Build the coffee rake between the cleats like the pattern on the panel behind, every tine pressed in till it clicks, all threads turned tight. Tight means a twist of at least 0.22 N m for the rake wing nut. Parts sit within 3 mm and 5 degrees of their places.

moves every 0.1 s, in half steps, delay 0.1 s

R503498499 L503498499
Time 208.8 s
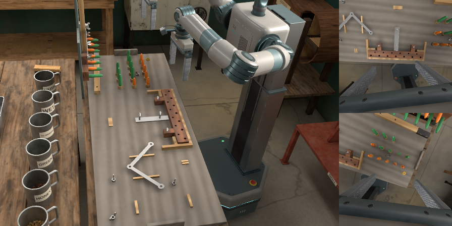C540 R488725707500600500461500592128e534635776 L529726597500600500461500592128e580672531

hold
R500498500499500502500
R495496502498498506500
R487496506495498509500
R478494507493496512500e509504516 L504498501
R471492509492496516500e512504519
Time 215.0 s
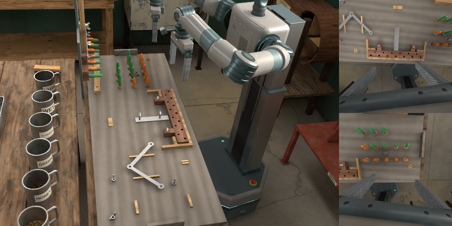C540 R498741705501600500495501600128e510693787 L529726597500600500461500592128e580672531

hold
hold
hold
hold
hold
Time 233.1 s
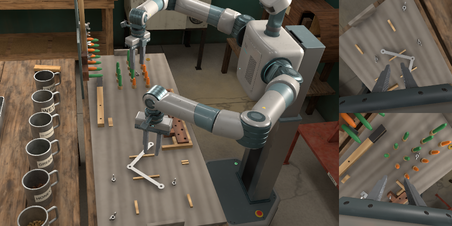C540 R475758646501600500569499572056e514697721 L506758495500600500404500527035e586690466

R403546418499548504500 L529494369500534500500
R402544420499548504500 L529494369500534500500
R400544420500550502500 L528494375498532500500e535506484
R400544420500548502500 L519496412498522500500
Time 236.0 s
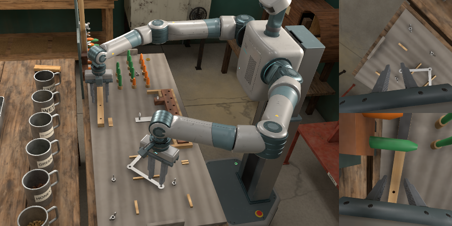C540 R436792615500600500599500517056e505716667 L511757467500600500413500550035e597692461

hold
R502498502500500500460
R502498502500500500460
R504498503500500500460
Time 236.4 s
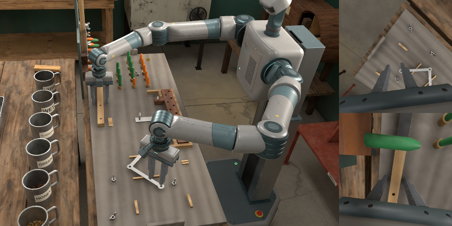C540 R437794615500600500599500517036e505716666 L511757467500600500413500550035e597692461

R504498503500500500490
R504496503500500500490
R504488501500500500490
R504478501
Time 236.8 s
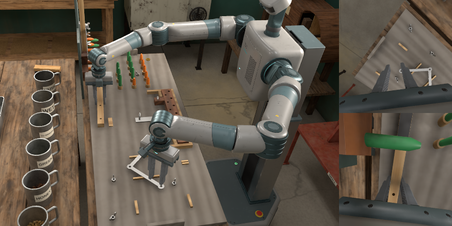C540 R437794615500600500599500517030e505716666 L511757467500600500413500550035e597692461

R504468499
R504466501
R504474501
hold
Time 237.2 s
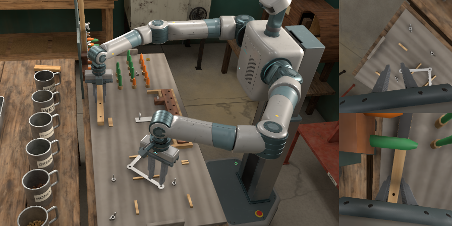C540 R437789615500600500599500517030e504714667 L511757467500600500413500550035e597692461

hold
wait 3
R503496505
R505496507
hold
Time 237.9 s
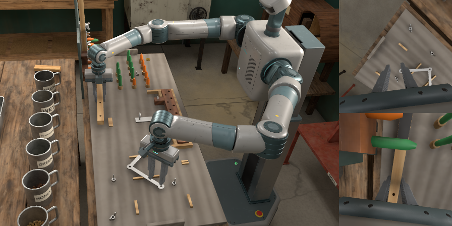C540 R437789615500600500599500517030e504713667 L511757467500600500413500550035e597692461

R503496507
hold
hold
hold
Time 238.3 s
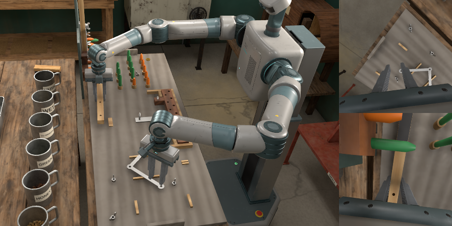C540 R437789615500600500599500517030e504713667 L511757467500600500413500550035e597692461

R535480488500494500500
R568466471500486500500
R599458456500478500500
R614460451500474500500
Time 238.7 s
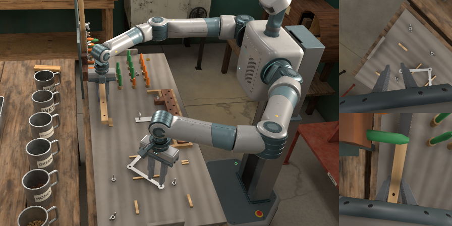C540 R445785611499600501597501523030e504711673 L511757467500600500413500550035e597692461

R621462446500474498500
R621464446500472498500
R620464450498468498500e499480506
R619464458498460498500e499476506
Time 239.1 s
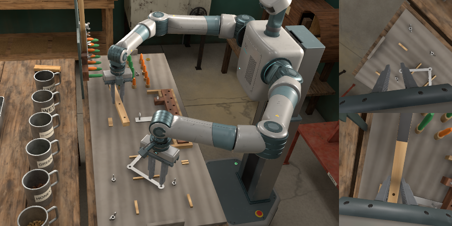C540 R464779602499600501592501539030e504708678 L511757467500600500413500550035e597692461

R613464471500448498500e499478506
R601466481500438498500
R569466488500432498500
R536470490500430498500
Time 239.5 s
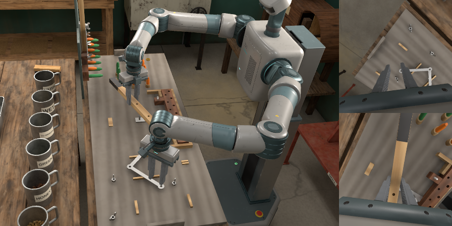C540 R481774597499600500574500567030e504704680 L511757467500600500413500550035e596692461

R509480493500428498500
R496492497500428500500
R493506505500430500500
R492514509500430502500
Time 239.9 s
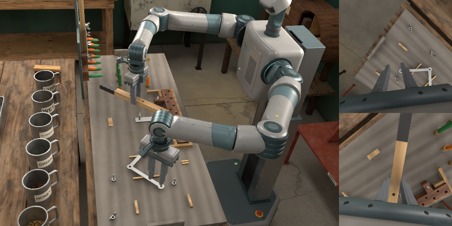C540 R482772596500600500540500592030e504704679 L511757467500600500413500550035e596692461

R494518513500430500500
R494520511500430500500
R494520511500430500500
R494518511500434502500
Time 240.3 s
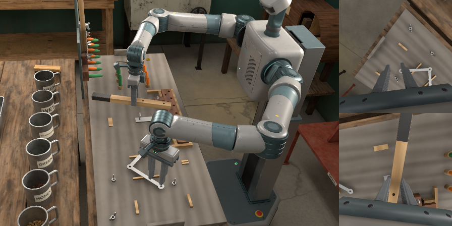C540 R480776598500600500500500600030e504706680 L511757467500600500413500550035e597692461

R496512510500454502500
R499504506500476502500
hold
R502496502500498500500
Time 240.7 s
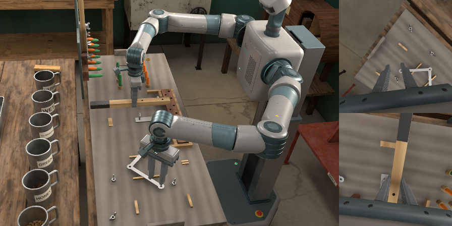C540 R480778599499600500479500598030e504707681 L511757467500600500413500550035e597692461

hold
hold
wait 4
R500496502
hold
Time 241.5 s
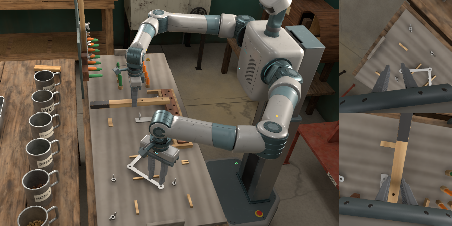C540 R480778599500600500479500598030e504707681 L511757467500600500413500550035e597692461

hold
hold
R500500486
R499504471
R499508459500498500500
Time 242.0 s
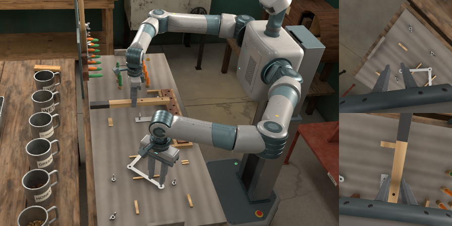C540 R479778597500600500479500598030e504707678 L511757467500600500413500550035e597692461

R498510455
R498510455
R497510459
R499510473
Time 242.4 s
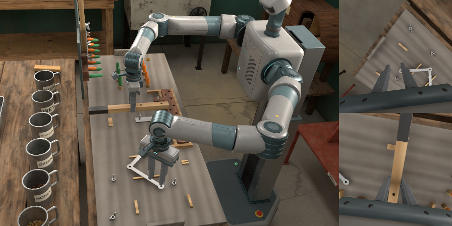C540 R479780589500600500478500598030e504709670 L511757467500600500413500550035e597692461

R500512488
R502514498
R502514502
R502514502
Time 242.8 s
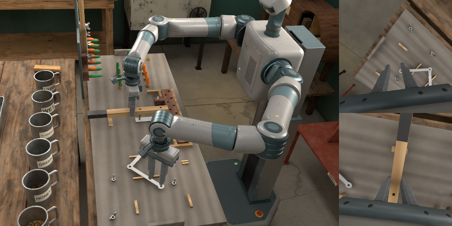C540 R478783587500600500478500598030e504710668 L511757467500600500413500550035e596692461

R502514502
hold
R502504502
hold
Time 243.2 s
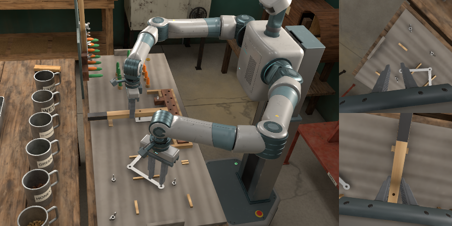C540 R478785587500600500478500598030e504712668 L511757467500600500413500550035e597692461

hold
hold
R502510502
R502524502
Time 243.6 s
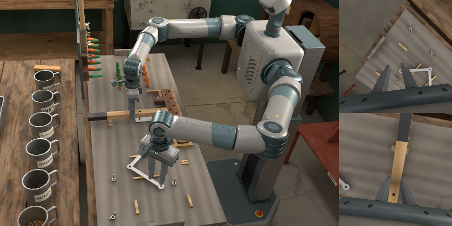C540 R478786587500600500478500598030e504712668 L511757467500600500413500550035e597692461

R502536502
R502536502
R502524502
hold
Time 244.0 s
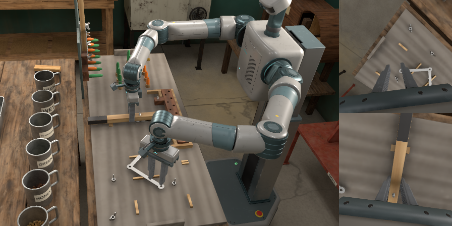C540 R478792587500600500478500598030e505715667 L511757467500600500413500550035e597692461

hold
R504500503
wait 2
R504502503498500500521 L484512544
L469528586
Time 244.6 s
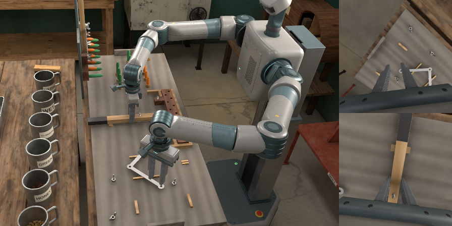C540 R478792587500600500478500598050e505716668 L511758468500600500413500550035e596692461

L452542622
R499498504500500500500 L449546631e424508538
L449546629
R502488500 L451546628
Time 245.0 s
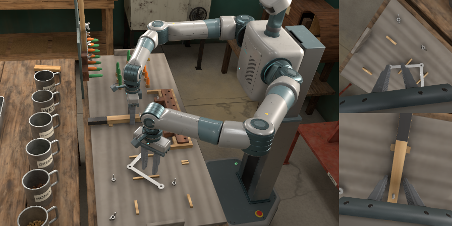C540 R478793587500600500478500598051e505716668 L502765488501600500413501550035e585693467

R502450500 L451544628
R503410505 L451544630
R504392521 L451544630
R507402544 L454542624e420516565
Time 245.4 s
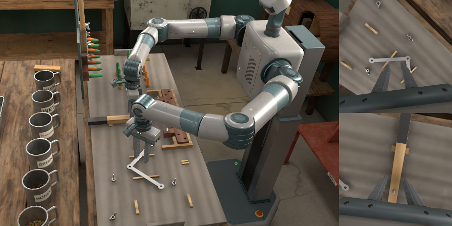C540 R478782587500600500478500598051e504709669 L493774510501600500413501550035e571696476

R509436579 L468528588e443510549
R509466609500500500488 L484512548e471504527
R512488630e507490621 Le490508508
R517498637
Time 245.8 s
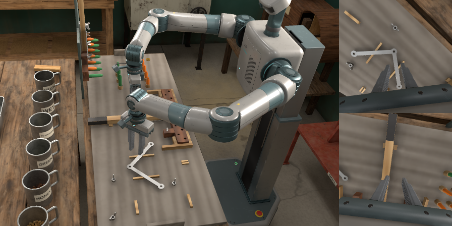C540 R479774603499600499478500598039e504705685 L489778521500600500413500550035e564697481

R516500639
R516502641
R514502641
R514502641
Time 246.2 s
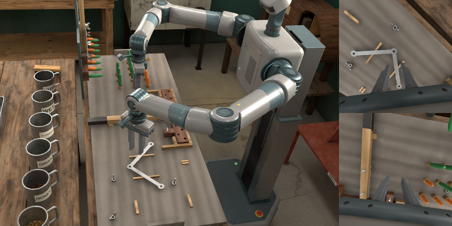C540 R482774626499600499478501597039e508705708 L489777521500600500413500550035e564698481

R514502639
R514502639
R514502639
R516502641
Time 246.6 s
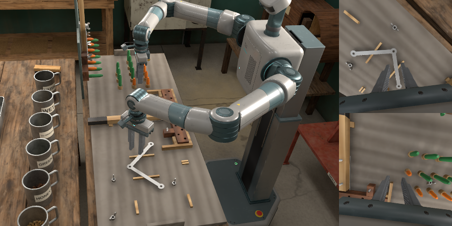C540 R484775650499600499478501597039e517705729 L489777521500600500413500550035e564698481

R516502639e567498603
R514500639e572496598
R514500639e574496590
R514500639e578500587
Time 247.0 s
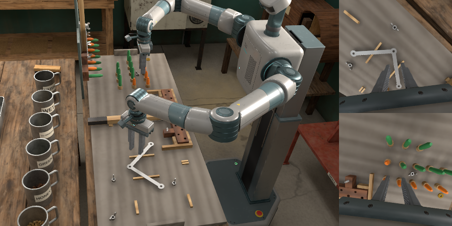C540 R486775674499600499478501597039e530705747 L489777521500600500413500550035e564698481

R514502639e579500581
R514502639
R514502639
R516502639
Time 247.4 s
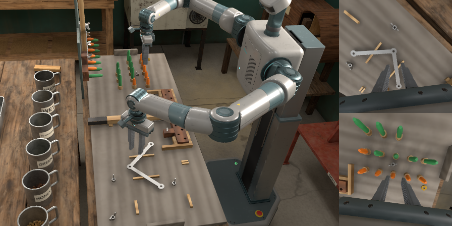C540 R488776697500600499478501597039e545705761 L489777521500600500413500550035e564698481

R516500639
R515502635
R514514620
R511526599
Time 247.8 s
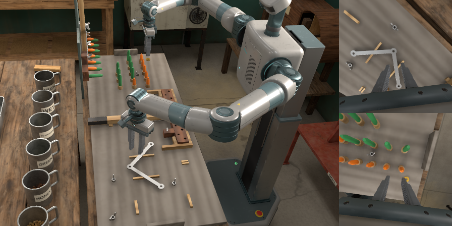C540 R490777720500600499478501597039e560706771 L489777521500600500413500550035e564698481

R509524565 L502500498
hold
hold
R502498498
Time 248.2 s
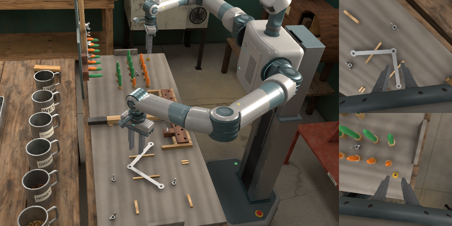C540 R491780729500600499478501597039e564707773 L489777521500600500413500550035e564698481

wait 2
R502498498
hold
R503498494 L503498496
R501498492
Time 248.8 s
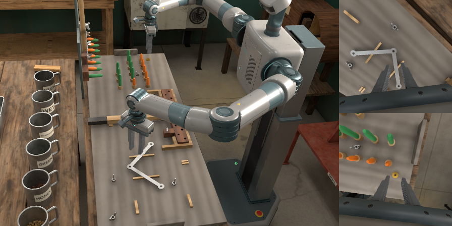C540 R491780729500600500478500598039e564707773 L489777521500600500413500550035e564698481

hold
hold
L504498499
hold
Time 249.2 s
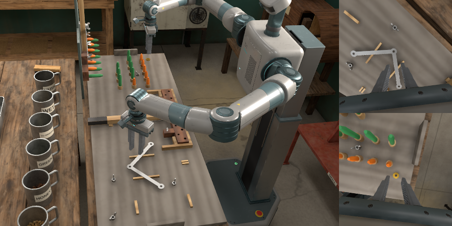C540 R491780728500600500478500597039e564707773 L489777521500600500413500550035e564698481

hold
L502532498
L502564498
L504586499
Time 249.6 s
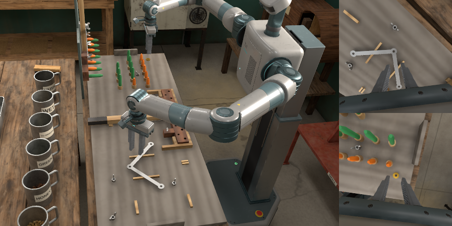C540 R491780728500600500478500597039e564707773 L489782521500600500413500550035e564700481

L504578499
L504552499
hold
hold
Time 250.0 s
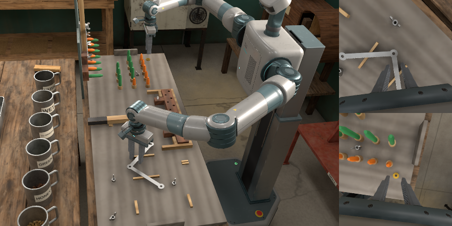C540 R491780728500600500478500597039e564707773 L489792521500600500413500550035e563706482

L502498498500500502466
L502498498
hold
hold
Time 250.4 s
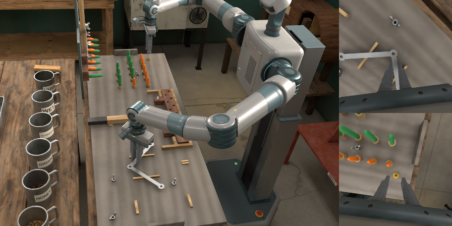C540 R491780728500600500478500598039e564707773 L489792521500600500413500550015e563706482

L502492498
L502458502e497474504
L502422511
L506412538
R504496501 L508430568
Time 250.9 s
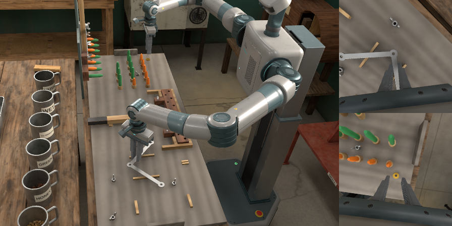C540 R491780728500600500478500597039e564707773 L489785522499600500413499550015e564700481

L510462603
L507482621
L510496632
L510498632
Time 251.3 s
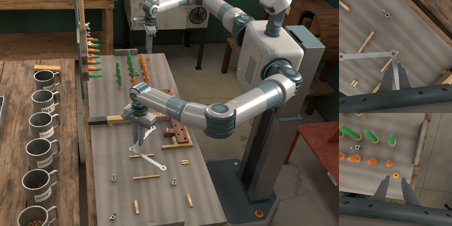C540 R491780728500600500478500598039e564707773 L490778538499600500413500550015e557698489

L511498634e443494573
L512496632
L511496634
L512496632
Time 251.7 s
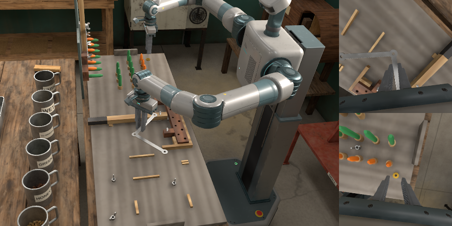C540 R491780728500600500478500598039e564707773 L491779561500600500413500550015e548696501

L511496634
L510496632
L510496632
L511496624e458500600
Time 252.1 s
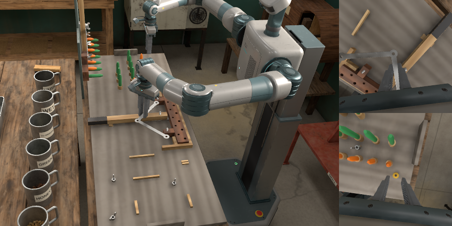C540 R491780728500600500478500598039e564707773 L493778584500600500413500550015e539697516

L509496589e471498576
L506496546
hold
hold
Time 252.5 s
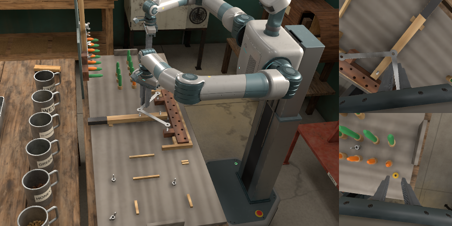C540 R491780728500600499478500598039e564706773 L494778599499600500413500550015e536696525

hold
hold
L502508498500500498500
L502518498
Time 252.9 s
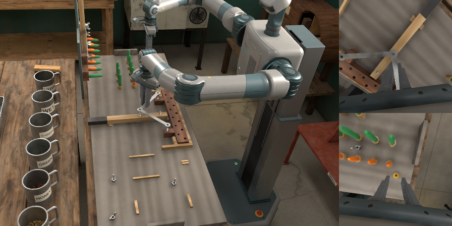C540 R491780728500600500478500597039e564706773 L494778598499600500413499550015e536697525

L503524496
L503522496
L503518496
L504518499
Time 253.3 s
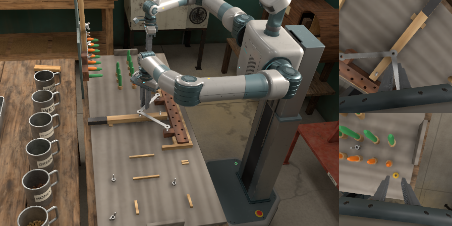C540 R491780728500600500478500598039e564706773 L493782598500600500413500550015e535699525

L504520499
L502524498
L502518498
hold
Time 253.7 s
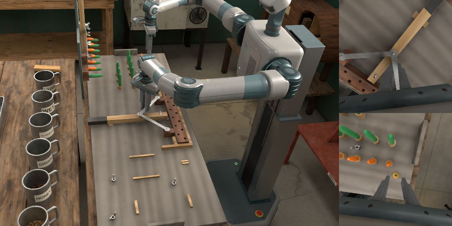C540 R491780728500600500478500598039e564706773 L494786598500600500413500550015e535702525

hold
hold
R504530501
R504562501
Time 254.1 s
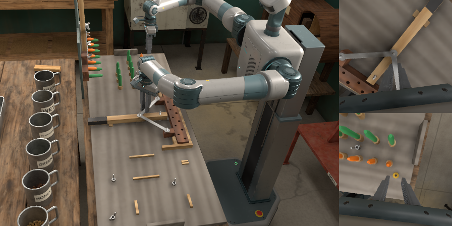C540 R491781728500600500478500598039e564707773 L494787598500600500413500550015e535702526

R504582501
R502574500
R502548500
hold
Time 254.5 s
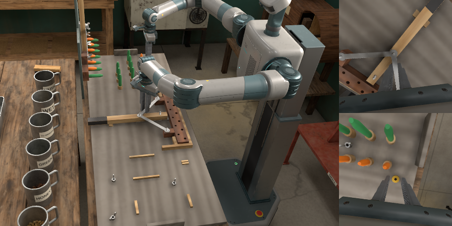C540 R491794728500600500478500598039e562709772 L494787598500600500413500550015e535702526

hold
R504498499500500500462 L502498498500502500515
hold
hold
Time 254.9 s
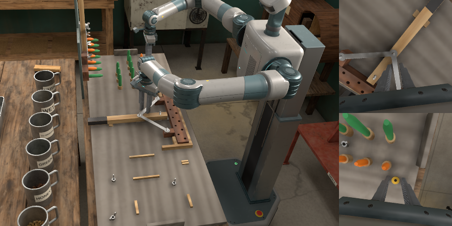C540 R491795728500600500478500597024e563710772 L494787598501600500414500550030e535702526

R502498498
hold
hold
hold
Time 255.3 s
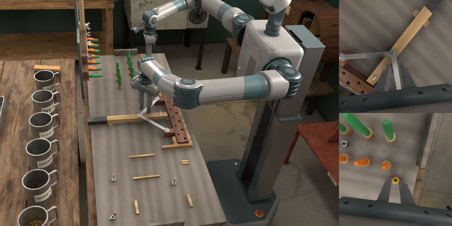C540 R491795728500600500478500598023e563710772 L494787598501600500414500551030e535702526

hold
R502490498 L502492498
R502452498 L502456498502498500500
R501408494 L501416492502494500500
R504390478 L499404471502482500500
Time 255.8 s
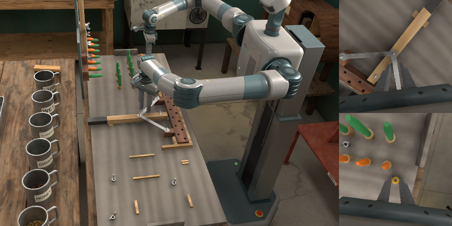C540 R491789728500600499478500597023e563708773 L493782598500600501413500549030e536699525

R508400455e481478493 L497420445502466498500
R512436421e460484483 L493458412505446497500
R513466389e444488472 L488484384507430497500
R515488369 L484502369507420497500
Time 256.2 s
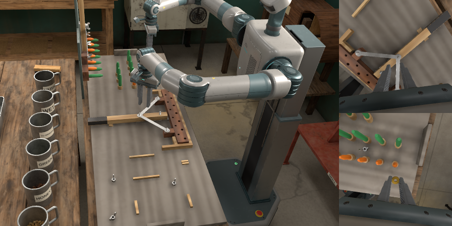C540 R492776718500600500478500598023e559705770 L492772586501600503403500525030e540694514

R518496361 L485506365506416499500e551502407
R520500359 L485506365508416501500e554500410
R520502359 L485506367508416503500e558502413
R518502359 L485506365506416503500
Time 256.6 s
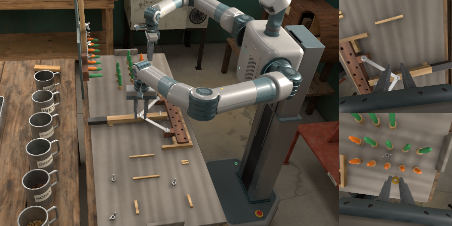C540 R495776694500600500478500598023e546705762 L489773563498600508403500476030e550694498

R519502357 L485508365506416503500
R517500357 L483508363506416503500
R519500357e409500403 L483506363505416505500
R519500357 L483506363505416505500
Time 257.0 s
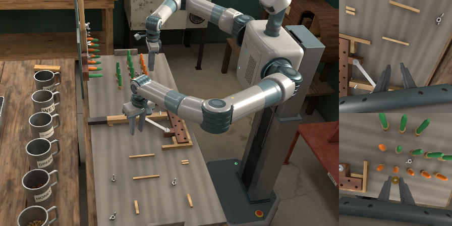C540 R497777670500600500478500598023e531706748 L486775540493599509427501432030e560695485

R518500359 L483506363503416507500
R518500359 L483506363503416507500
R518502359 L482506361501416508500e541504464
R518502359 L482506361501416508500e533504471
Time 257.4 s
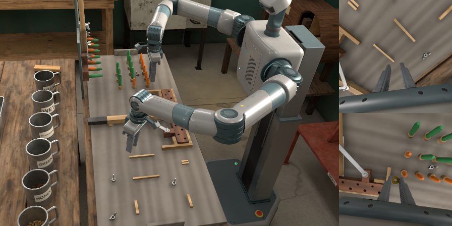C540 R500777646500600500478500598023e517707729 L483776517485599505468500405030e569697477

R518500359 L482506361501416508500e526502478
R518500361 L484506361499416508500
R518500361 L486506361499416508500
R518502361 L486504361497416508500
